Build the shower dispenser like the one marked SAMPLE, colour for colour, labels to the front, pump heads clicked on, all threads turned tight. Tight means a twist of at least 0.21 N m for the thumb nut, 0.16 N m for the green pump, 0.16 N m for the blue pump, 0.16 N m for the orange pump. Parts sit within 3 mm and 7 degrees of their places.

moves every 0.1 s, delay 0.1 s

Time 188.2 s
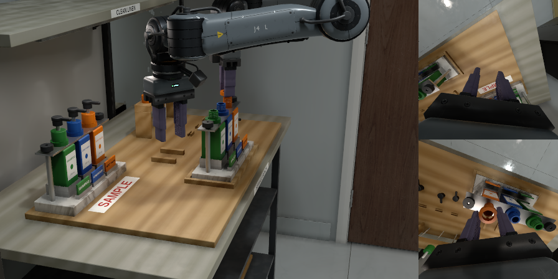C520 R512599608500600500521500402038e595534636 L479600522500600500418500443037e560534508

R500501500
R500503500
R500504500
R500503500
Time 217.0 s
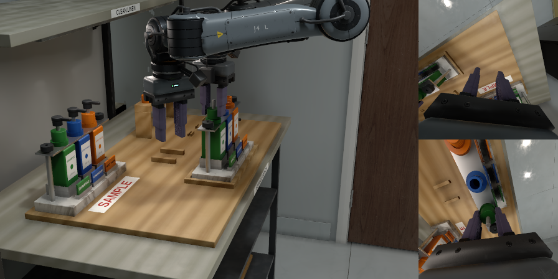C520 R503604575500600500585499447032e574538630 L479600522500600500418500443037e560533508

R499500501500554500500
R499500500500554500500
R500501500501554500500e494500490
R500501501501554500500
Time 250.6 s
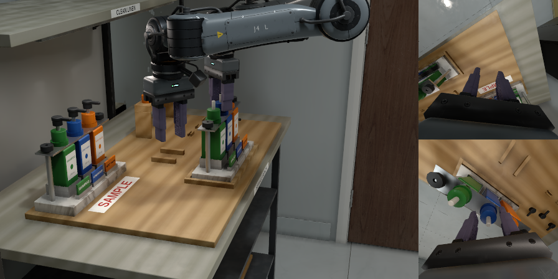C520 R508604591500600500449500586048e579537626 L479600522500600500418500443037e560534508

R500499500500469500500
R500499500500464500500
R500498501500462500500
R499485501500469500500
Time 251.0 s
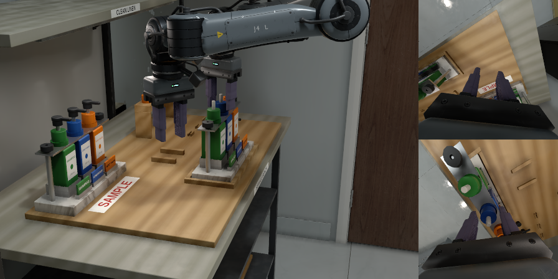C520 R508604591500600500415500552048e580537631 L479600522500600500418500443037e560534508

R498462501500482500500
R491456512500484500500e480496537
R479469528499475499500e495497517
R471485538499467499500e504501496
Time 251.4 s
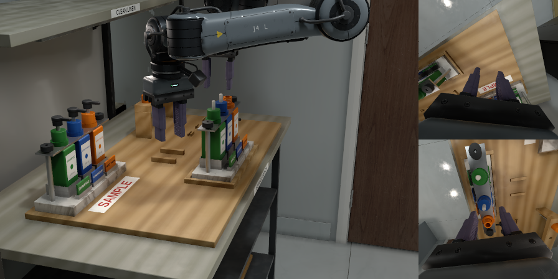C520 R505589595500600501402499519048e574536645 L479600522500600500418500443037e560533508

R466497542500463500500e505503485
R465507543501462500500
R466515543501461501500
R466518542502462505500
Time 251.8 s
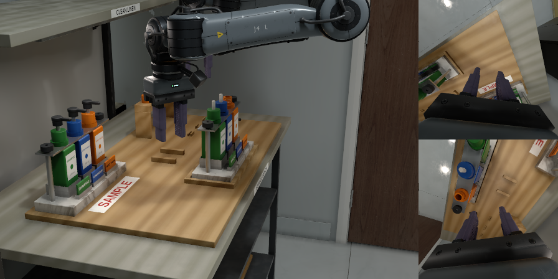C520 R490590614500600500407500464048e575537639 L479600522500600500418500443037e560534508

R466519540504465513500
R466517537506468519500
R466516536508469523500
R466514535510471525500
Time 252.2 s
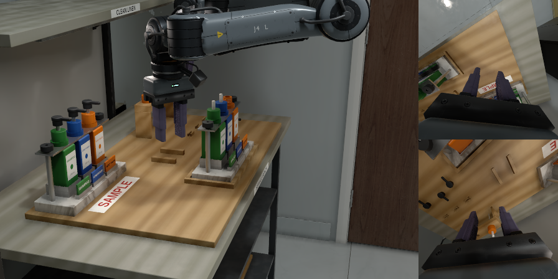C520 R475597631479598502438489422048e576538628 L480600522500600500418500443037e560534508

R467514533512473525500
R468512532514474526500
R469510531515476526500e503499534
R475511525513481521500
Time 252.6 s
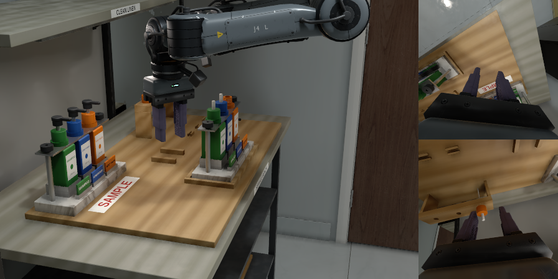C520 R462603646444583504479491403048e579537628 L479600522500600500418500443037e560534508

R483514517509487514500
R490512507504493508500
hold
hold
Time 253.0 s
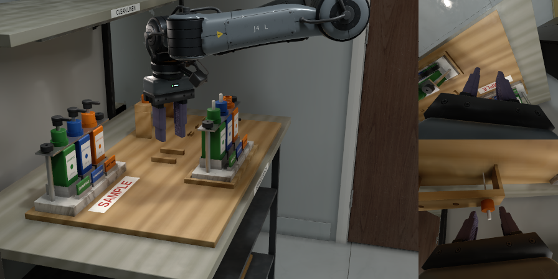C520 R455609652430571502497500400048e577537638 L479600522500600500418500443037e560533508

R500500500
hold
hold
hold
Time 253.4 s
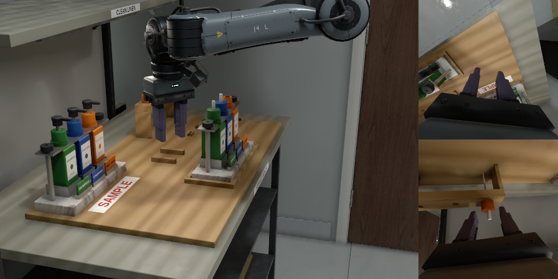C520 R455609652430571502497500400048e577537638 L479600522500600500418500443037e560533508

hold
R493507500
R487513500
R486512500501500501500
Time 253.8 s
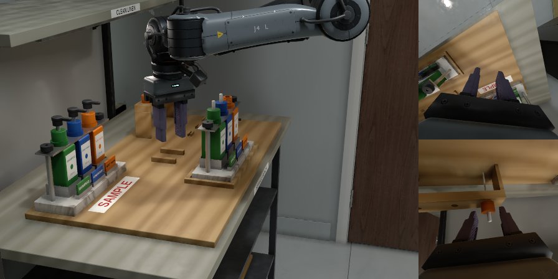C520 R453611652430571502497500400048e576537639 L480600522500600500418500443037e560533508

R490510501
R495506500
hold
hold
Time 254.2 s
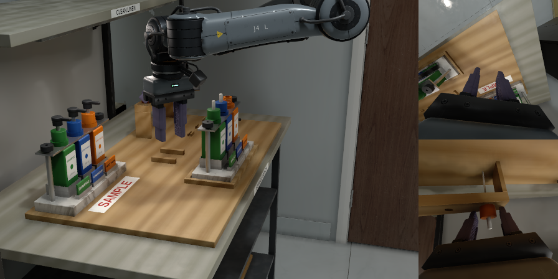C520 R450614652429570503497500400048e570537639 L479600522500600500418500443037e560533508

hold
R500500500500500500460
R500500500500500500460
R500500500500500500460
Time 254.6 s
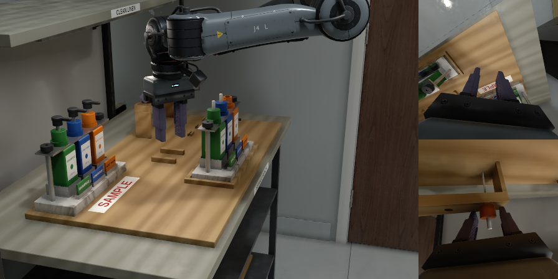C520 R450614652429570503497500400048e570537639 L479600522500600500418500443037e560533508

hold
R500500500500500500460
hold
R500498500
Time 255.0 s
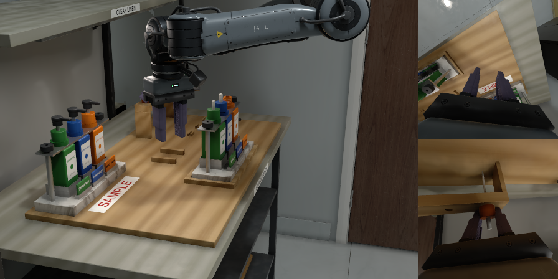C520 R450614652429570503497500400032e570537639 L479600522500600500418500443037e560533508

R500486500
R500472500
R500459500
R500451500
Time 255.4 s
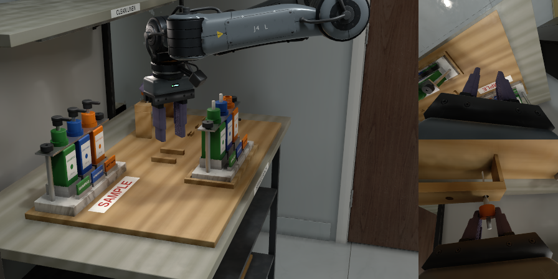C520 R450606652429571503497501400032e572537639 L479600522500600500418500443037e560533508

R500456501
R501466500
R507470494
R516472487499499500500
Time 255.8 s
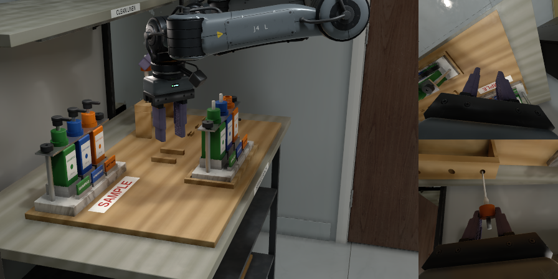C520 R450588652429570503497501400032e577537639 L479600522500600500418500443037e560533508

R531479477
R542486469500499500500
R548489464
R548488463
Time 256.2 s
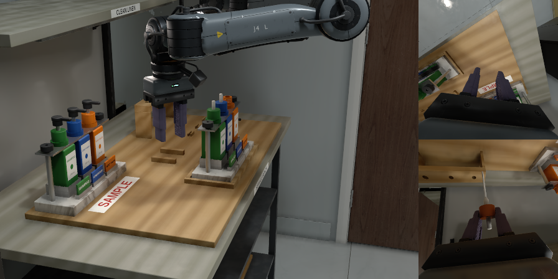C520 R465579641429571501498500400032e591535635 L480600522500600500418500443037e560533508

R548489464500499500500
R549489464e547477481
R548489464e546473478
R548489464500499500500e544470478
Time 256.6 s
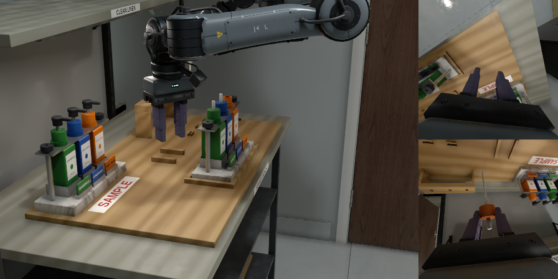C520 R487574625429571500499500400032e613526628 L479600522500600500418500443037e560533508

R547489465
R543490468
R531498476
R518506486
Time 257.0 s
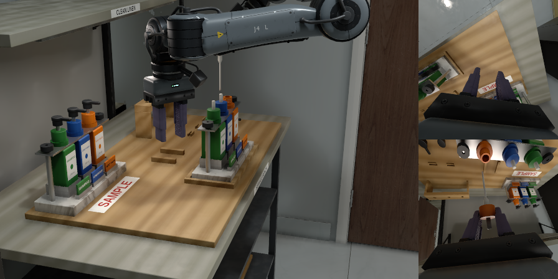C520 R506569610429571500500500400032e631512619 L480600521500600500418500443037e560534509

R508506494500499500500
hold
hold
hold
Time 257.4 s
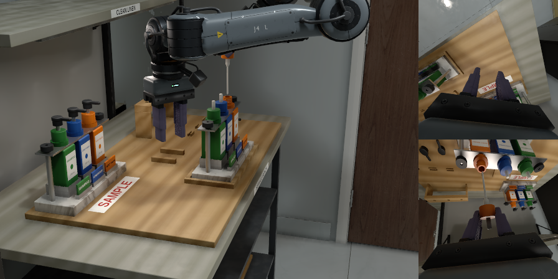C520 R510571608429571499501500400032e634508618 L479600522500600500418500443037e560534508

R500510500
R500520500
R499527500
R500531500
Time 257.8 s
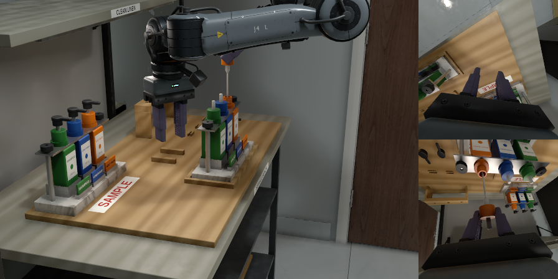C520 R509577608429571500501500400032e633510619 L479600522500600500418500443037e560534508

R500533500
R500532500
R500526500
R500518500
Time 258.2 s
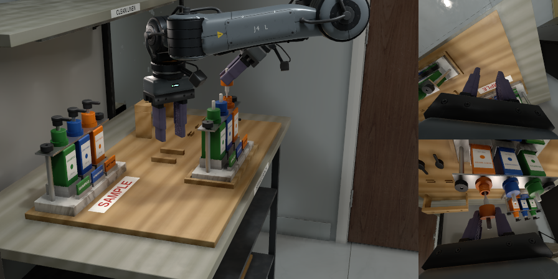C520 R509591608429571500501500400032e630514621 L479600522500600500418500443037e560534508

R500509500
hold
hold
hold
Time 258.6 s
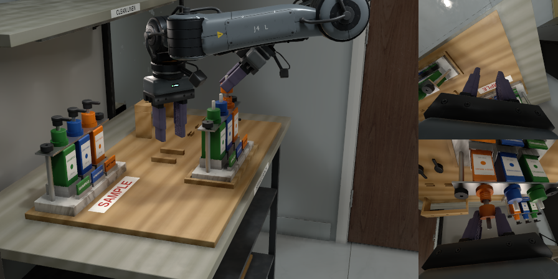C520 R509594608429571499501500400032e628515621 L479600522500600500418500443037e560534508

hold
hold
hold
R501501500
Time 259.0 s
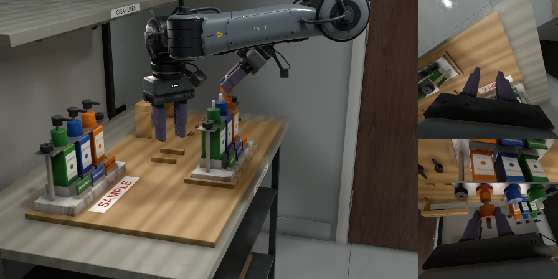C520 R509594608429571499501500400032e628515621 L479600522500600500418500443037e560534508

R502503500
R502504500
R501504500
R500504500
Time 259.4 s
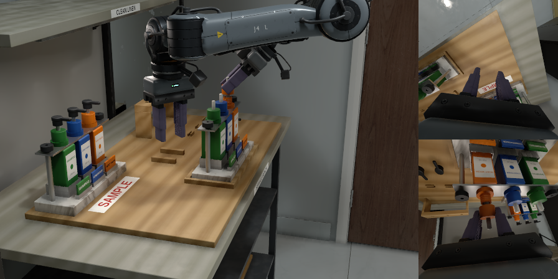C520 R510596608429571499501500400032e628515621 L479600522500600500418500443037e560534508

R500504500
R500504500
R500504500
R500504500500497501500
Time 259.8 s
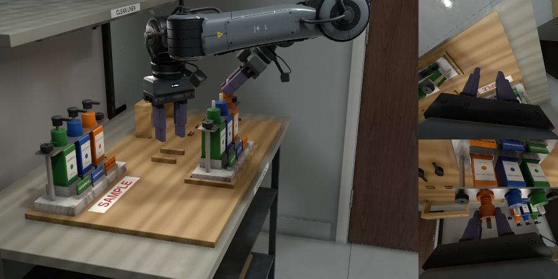C520 R510597608429571499501500400032e627516621 L479600522500600500418500443037e560534508

R500502499500490501500
R500501499500485500500
R499500499500484500500
R499500498500484500500
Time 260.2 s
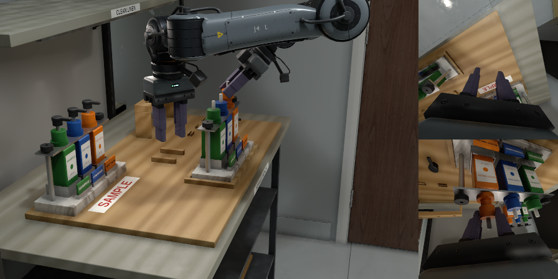C520 R510598607430570488517500401032e627517629 L479600522500600500418500443037e560534508

R499501499500484500500
R500501499500484500500
R501501499500484500500
R501502499500487500500
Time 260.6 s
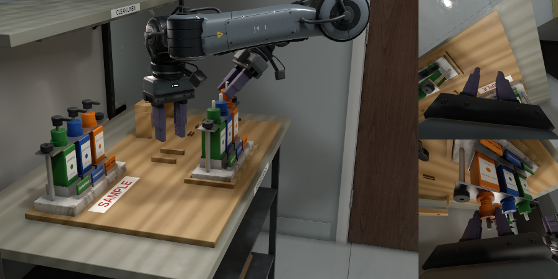C520 R510599606435570472540501408032e624518642 L479600522500600500418500443037e560534508

R500503500
R500504499
R501505499
R500504500
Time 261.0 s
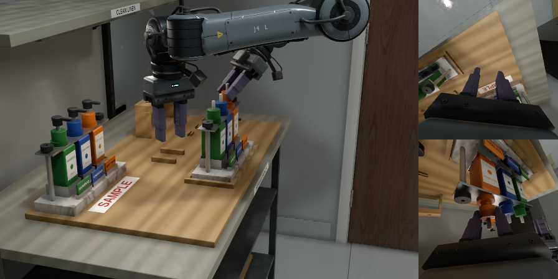C520 R510600606437570467547501412032e621519648 L479600521500600500418500443037e560534508

hold
hold
R500501500500500500512
hold
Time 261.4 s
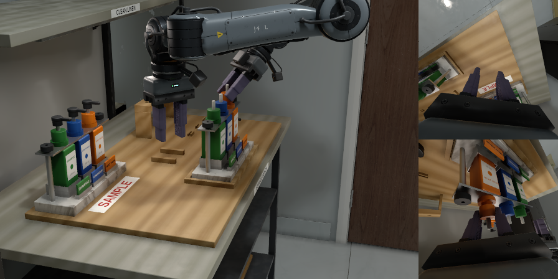C520 R510601606437570467547501412032e620519648 L479600522500600500418500443037e560534508

hold
hold
hold
R500500500
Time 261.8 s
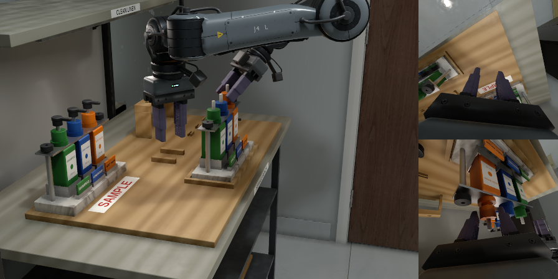C520 R510601606437570467547500412044e620519648 L479600522500600500418500443037e560534508

R501500500501499499500
R501500499503494494500
R501500499506488489500
R501501500511482484500
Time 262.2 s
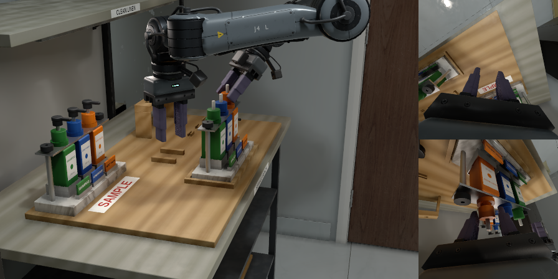C520 R510601606444575465553500415044e619520650 L480600521500600500418500443037e560534508

R503501501515478481500
R503501502518477481500e455521504
R504502503520477482500
R503502502522476484500
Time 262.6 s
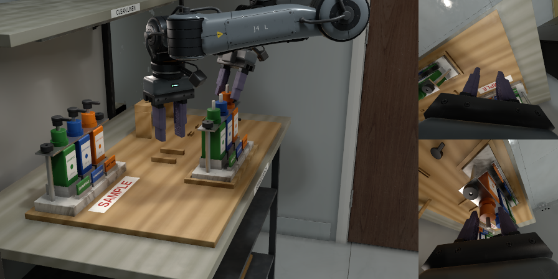C520 R512601606477593472577500436044e604526656 L479600522500600500418500443037e560534508

R501501503522475487500e457523456
R500501502518468492500e473516452
R501501500513459496500e487508466
R501500501507452498500e496503483
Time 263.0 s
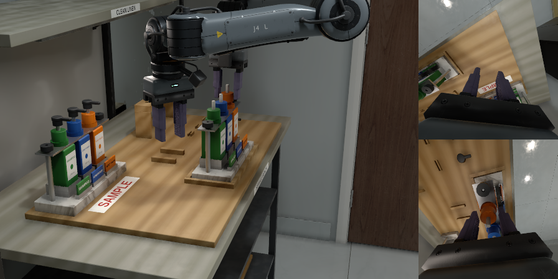C520 R512602607498600496597501476044e587535642 L479600521500600500418500443037e560534508

R501500500502447499500e500500493
R501500499500445500500e501500498
R500500500500444500500e501501499
R500500500500444500500e501500499
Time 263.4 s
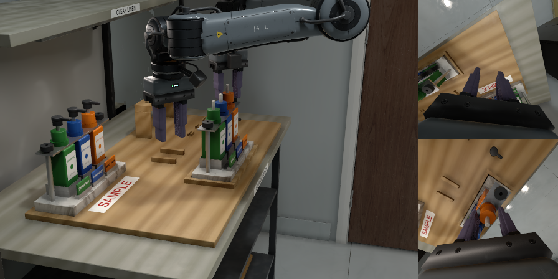C520 R513602608500600500585500553044e586536637 L479600522500600500418500443037e560533508

R500500499500444500500e500500500
R500500500500444500500e501500501
R500500501500445500500e500500501
R500500500500445500500e500500501
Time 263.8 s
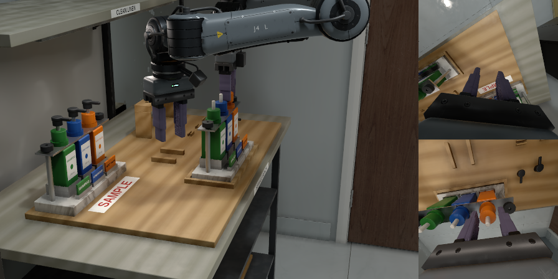C520 R513602608500600500516500599044e586536637 L479600522500600500418500443037e560533508

R499500500500446500500e500500501
R500500500500453500500e499500500
R500500500500464500500e499500500
R500500500500480500500
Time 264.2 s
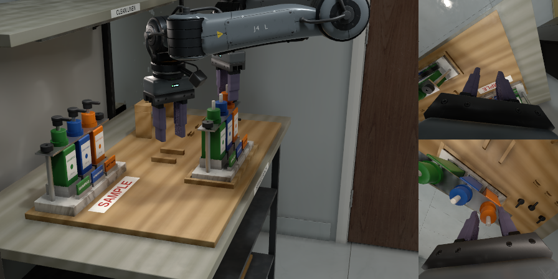C520 R512602608500600500445500583044e586536637 L479600522500600500418500443037e560533508

hold
hold
R500500500500500500483
hold
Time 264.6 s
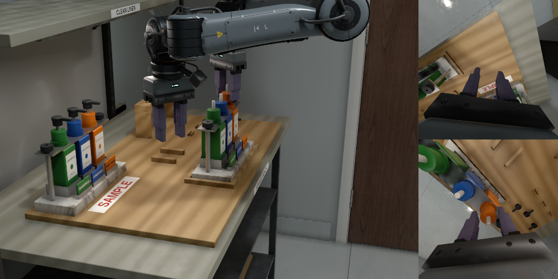C520 R512602608500600500436500577044e586536637 L479600522500600500418500443037e560533508

hold
hold
hold
hold
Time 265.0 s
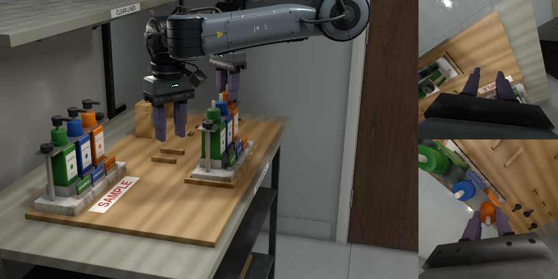C520 R512602608500600500436500576033e586536637 L479600522500600500418500443037e560533508

R500500500500503500500
R500500500500515500492
R500500500500528500500
R500500500500542501500
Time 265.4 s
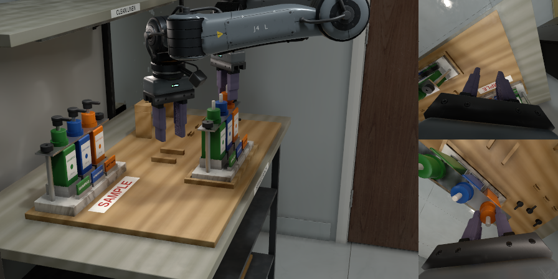C520 R513602608501600500448500586032e587536636 L479600522500600500418500443037e560533508

R500500500500552501500
R500500500500556500500
R499500500500556500500
R500500500501556500500
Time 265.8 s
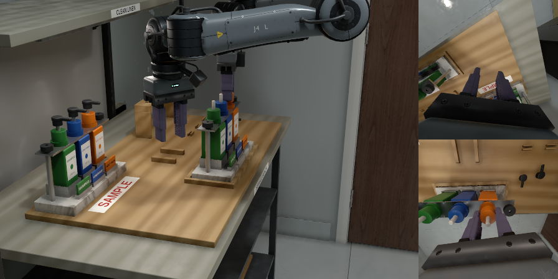C520 R513602607501600500524500597032e592535636 L479600521500600500418500443037e560533508

R500500501500556500500
R500500501500556501500
R500500500501556500500
R500500500501556500500
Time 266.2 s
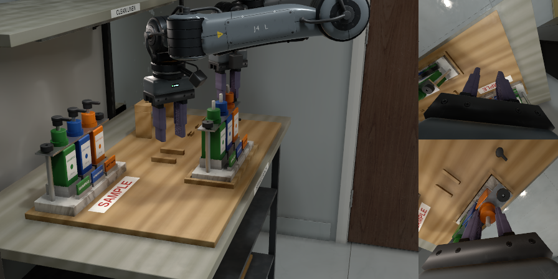C520 R513602607500600499589501546032e596534637 L480600522500600500418500443037e560533508

R500500501500556500500
R500500501500557500500
R500500500501556499500
R500500500501556499500
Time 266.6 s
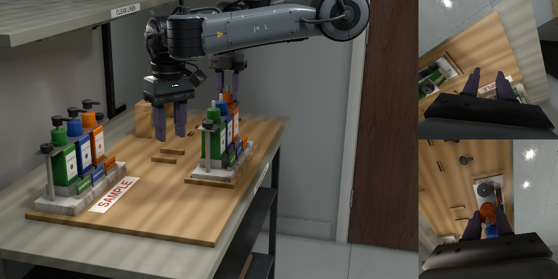C520 R512602607499600500593500462032e597533638 L479600522500600500418500443037e560533508

R500501500500557500500
R500501501500556500500
R500500500500556500500
R500500500500556500500
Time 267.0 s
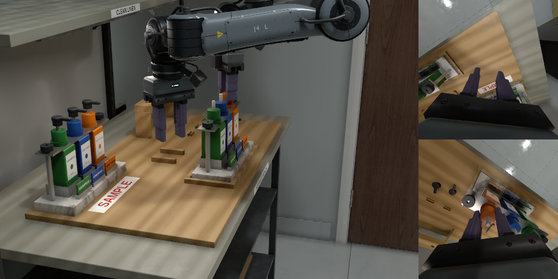C520 R512603608500600500522500402032e595534638 L479600522500600500418500443037e560533508

R500500500500557500500e491504492
R500500500500556500500
R500500500500556500500
R500500500500556500500
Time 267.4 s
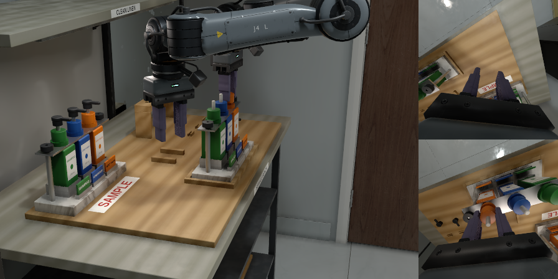C520 R512603608500600500449500414032e593535635 L479600522500600500418500443037e560533508

R500500500500556500500
R500500500500556500500e492502491
R500500500500556500500e495501495
R500500500500556500500e499501500
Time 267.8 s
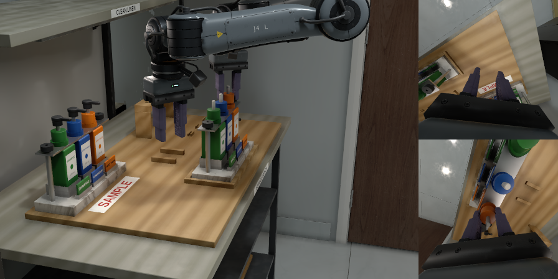C520 R513603608500600500402500482032e589536631 L479600521500600500418500443037e560533508

R500500500500557500500e500500500
R500500500500556500500e500500498
R500501500500557500500e500500499
R500500500500557500500e500501500
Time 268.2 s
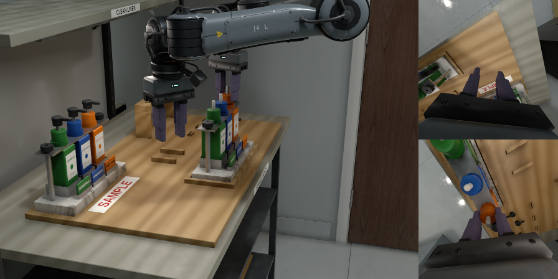C520 R512603608500600500429500571032e588536630 L479600522500600500418500443037e560533508

R500500500500555500500e501500498
R500501500500547500500e501500500
R500500500500536500500
R500500501500520500500
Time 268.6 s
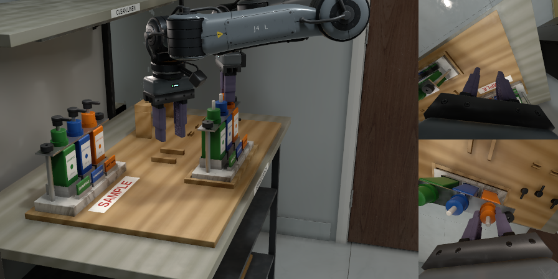C520 R513603608500600500486500599032e588536630 L479600522500600500418500443037e560533508

R500500500500507500500
hold
R500500500
R500500500501500500512
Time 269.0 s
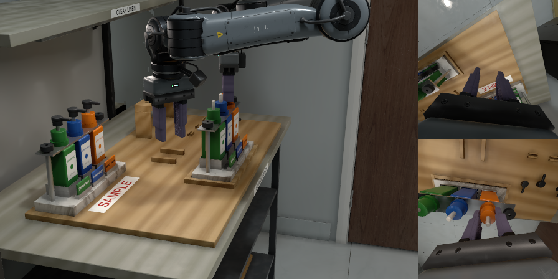C520 R513603608500600500498500600032e588536628 L479600522500600500418500443037e560534508

hold
hold
hold
R500500500500497500500
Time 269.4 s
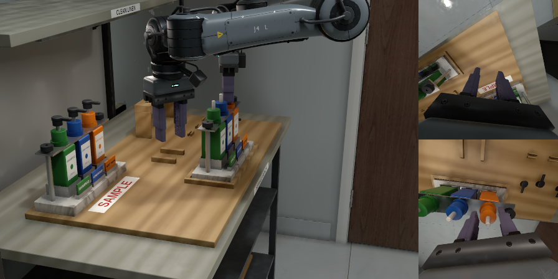C520 R513603608500600500498500600044e588536629 L479600522500600500418500443037e560534508

R500500500500486500500
R500500500500472500500
R500500500500458500500
R500500500500449500500
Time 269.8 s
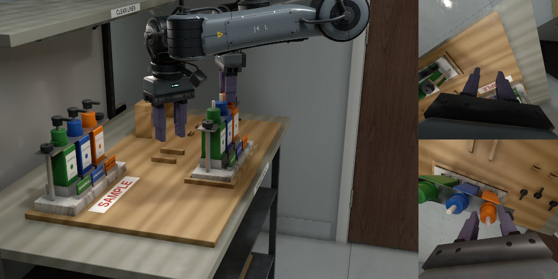C520 R512603608500600500469500595044e588536631 L479600522500600500418500443037e560534508

R500500500500446500500
R500500500499445500500
R500500500499445500500
R500500500500445500500
